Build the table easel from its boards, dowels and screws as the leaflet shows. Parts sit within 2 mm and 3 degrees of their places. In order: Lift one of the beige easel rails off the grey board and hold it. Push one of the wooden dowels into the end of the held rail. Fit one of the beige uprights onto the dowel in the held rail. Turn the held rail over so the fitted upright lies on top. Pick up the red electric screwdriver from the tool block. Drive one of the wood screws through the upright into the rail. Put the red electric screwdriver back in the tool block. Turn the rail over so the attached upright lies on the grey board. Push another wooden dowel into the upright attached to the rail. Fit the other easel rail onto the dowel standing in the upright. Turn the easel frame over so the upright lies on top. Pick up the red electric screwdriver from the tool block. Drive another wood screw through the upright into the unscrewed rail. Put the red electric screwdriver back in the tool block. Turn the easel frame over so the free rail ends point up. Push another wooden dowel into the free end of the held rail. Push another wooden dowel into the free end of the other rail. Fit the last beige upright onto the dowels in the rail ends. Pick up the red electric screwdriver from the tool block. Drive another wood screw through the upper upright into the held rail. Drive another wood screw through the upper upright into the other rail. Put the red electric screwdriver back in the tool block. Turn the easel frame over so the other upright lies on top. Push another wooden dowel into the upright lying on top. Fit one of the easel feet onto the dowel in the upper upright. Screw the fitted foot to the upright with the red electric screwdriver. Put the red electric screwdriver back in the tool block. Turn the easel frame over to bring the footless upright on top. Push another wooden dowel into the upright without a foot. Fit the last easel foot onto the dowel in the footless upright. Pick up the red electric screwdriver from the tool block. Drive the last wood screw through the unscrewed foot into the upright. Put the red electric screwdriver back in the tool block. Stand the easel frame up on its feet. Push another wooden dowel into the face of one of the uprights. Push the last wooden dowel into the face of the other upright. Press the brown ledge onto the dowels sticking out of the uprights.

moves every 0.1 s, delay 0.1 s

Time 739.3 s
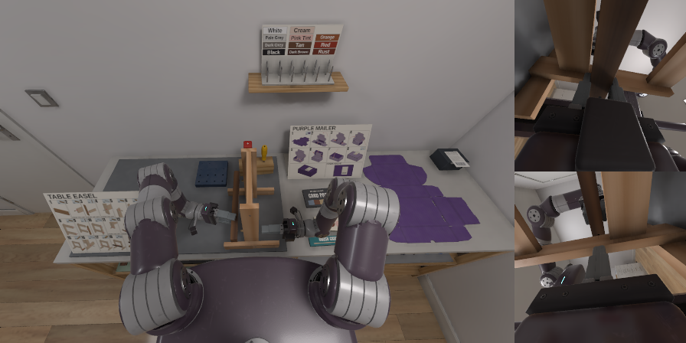C554 R502690320400500496500600501000e560621320 L479690329598500480500400501035e425622332 E499553

R494499499500501500500 L506498499
L505498500
L505499500
R499500498 L506499499
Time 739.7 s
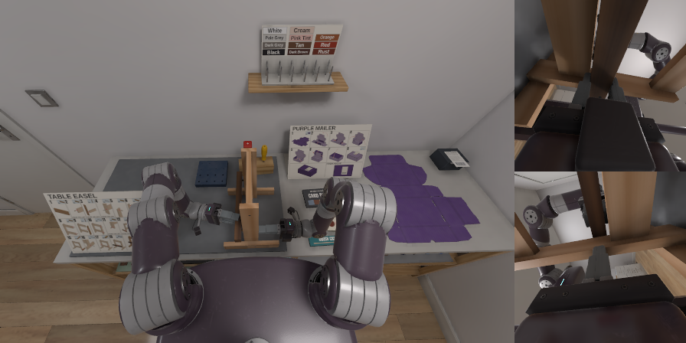C554 R501690320400500497500600501000e559621320 L482690330598500480500400501035e427622332 E499553

R498500498 L506498499501500500500
L506498499
R497500498
hold
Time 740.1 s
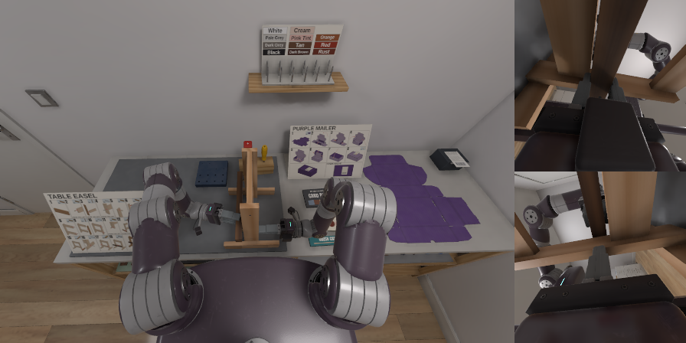C554 R501690320400500497500600501000e559621320 L482690330598500480500400500035e427622332 E499553

hold
R498500499 L503498498
R500500499 L501498498
L501499498
L501501498
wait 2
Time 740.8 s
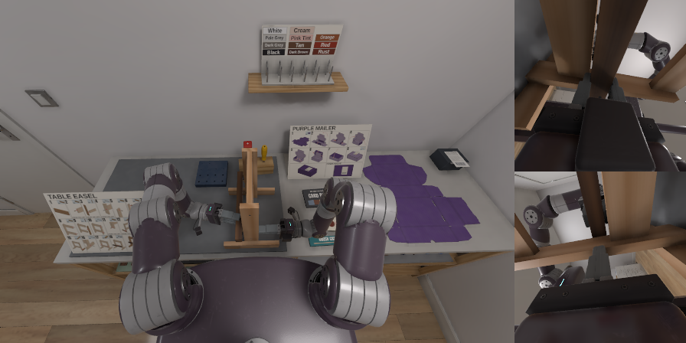C554 R500690321400500497500600501000e559622320 L482690330598499480499400500035e427622332 E499553

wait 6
L502500499
R500499498 L504499499
L506499499
R499499498 L507498499
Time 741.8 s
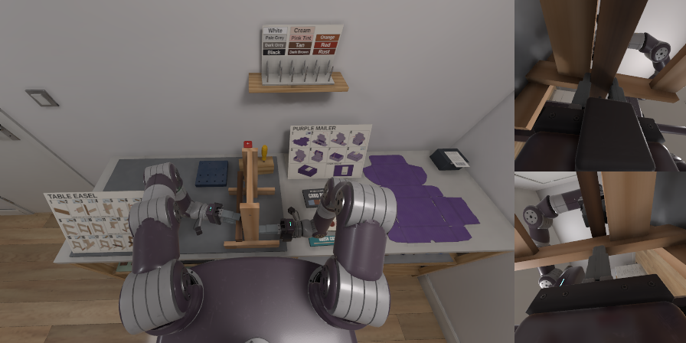C554 R501690321400500497500600501000e560621320 L483690330598499480500400500035e428622332 E499553

L504498499
L501498498501500500519
L500498498
hold
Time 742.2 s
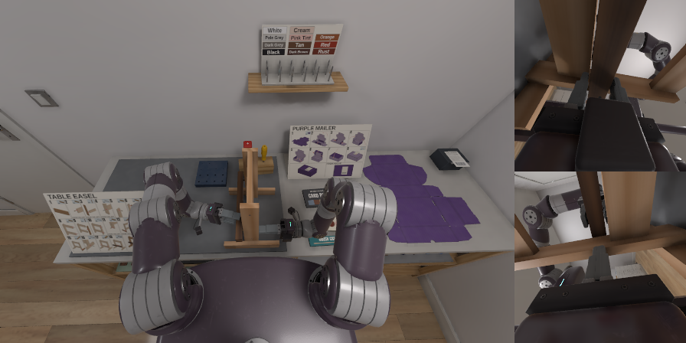C554 R500690320400500497500600501000e558621320 L483690330598500480500400500054e427622332 E499553

hold
R501499499 L498500499
R509499503 L491500499
R517499510 L484499500500500501494
R512499526 L481499508498498501500
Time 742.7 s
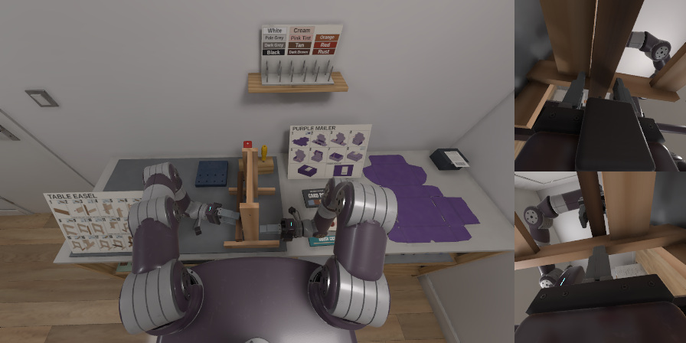C554 R503690322400500497500600501000e562621320 L480690330598500480500400500054e425622332 E499553

R504499542 L480500519497496500489
R498499548 L486500533495493500500
R497499549 L494500545493490501488
R498499549 L499500551493488501500
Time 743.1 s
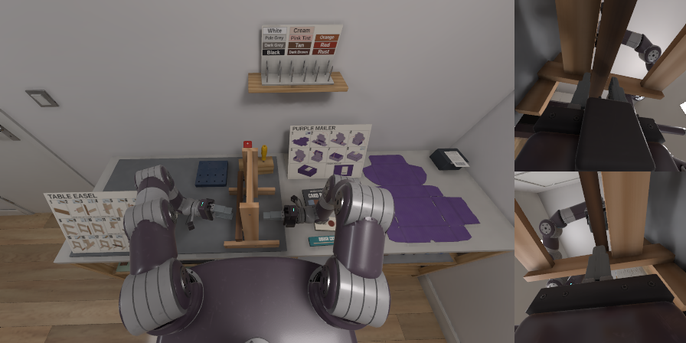C554 R505690340400500496500600501000e559624325 L473690341599500488501400506024e422624331 E499553

R499499549 L500500551493488501489
R499499548 L499500550493488501500
R499499548 L499500550493488501487
R498500549 L498500551492488501500
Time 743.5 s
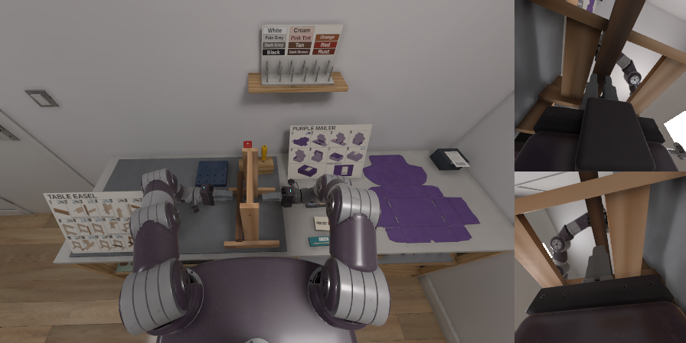C554 R504689362400500495500600501000e557632330 L472691364600501504500401517000e425630331 E499553

R497499547 L499500548493488501500
R493499532 L506500532496491501500
R488499515 L512499514
R489499504 L513499503499498500500
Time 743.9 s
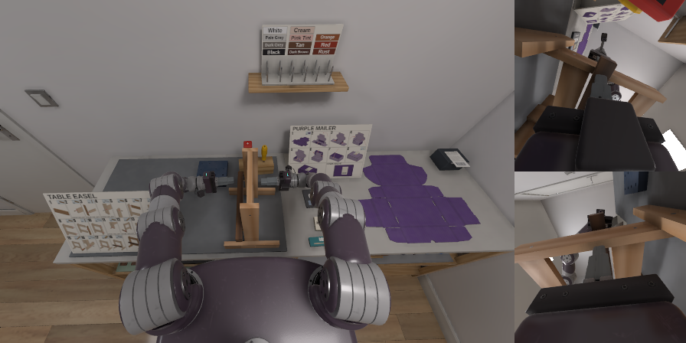C554 R501689378400500495500600501000e554643330 L473691380599503517499403525000e428635330 E499553

R492499500 L511499499
R495499499 L506499499
L503499499
R495499498 L506499499
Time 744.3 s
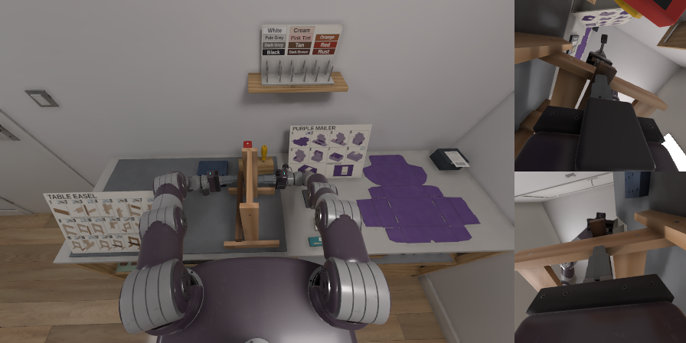C554 R499689380400500496500600501000e553643331 L476691381598503518498403526000e429634331 E499553

R493499498 L510499499
R490499498 L511498499
R488499498 L511498499
R488499498 L511499498
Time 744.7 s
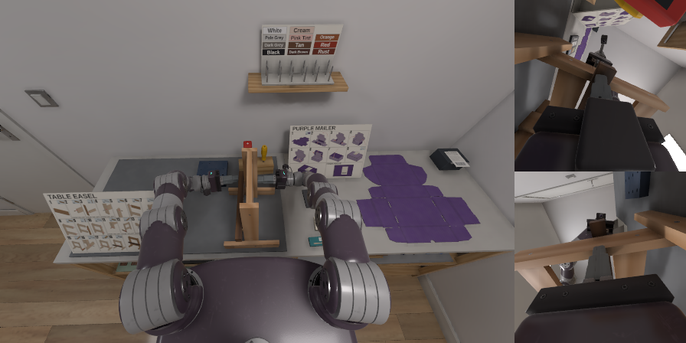C554 R498689380400500497500600501000e552643331 L477691381598503518498403526000e430633332 E499553

R488499497
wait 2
L512499498
R488500497 L513499498
hold
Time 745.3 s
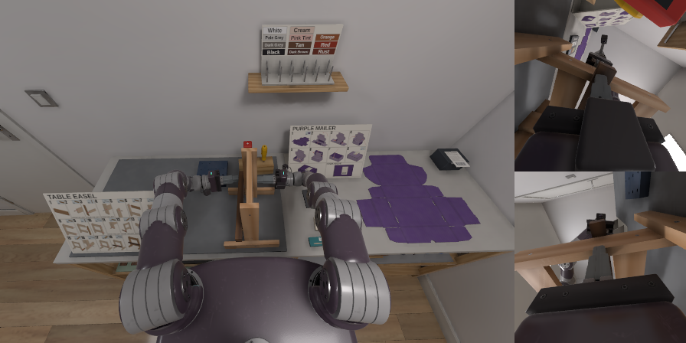C554 R498689380400500497500600501000e553643331 L477691381598503518498403526000e430633331 E499553

hold
hold
R502499492 L505499498
R514499485 L496499496
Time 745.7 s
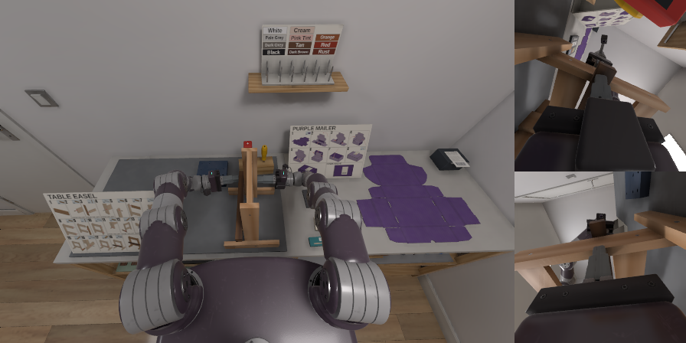C554 R499689379400500497500600501000e553642331 L478691381598503517498403526000e431633331 E499553

R515499470 L487499486
R508499456 L483499473
R502498448 L489499459
R502498448 L497499449
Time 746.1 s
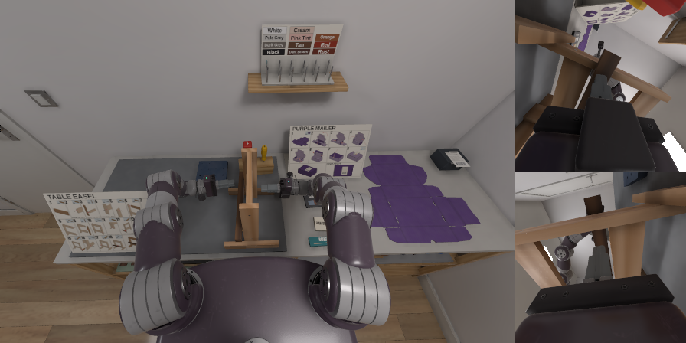C554 R503689362400500497500600501000e557631329 L472692370598503518498403526000e424627331 E499553

R502499449 L501498445
R502499449 L502499445
R503499449 L502499444
R502499449 L502499444
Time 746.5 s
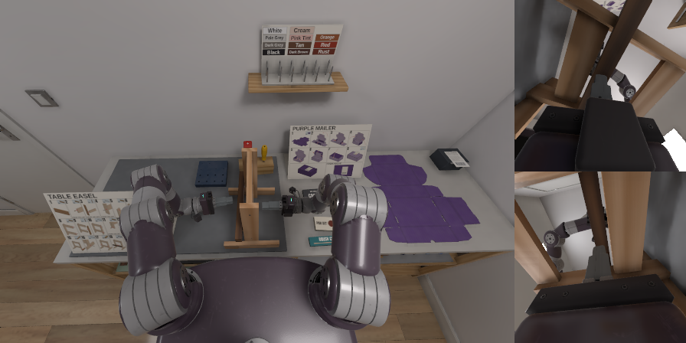C554 R504690341400500498500600501000e559623324 L473691347598503519498404526000e418621328 E499553

R502499448 L502499444
R501499451 L502499446e480503490
R495499466 L506499458
R489500482 L511499472
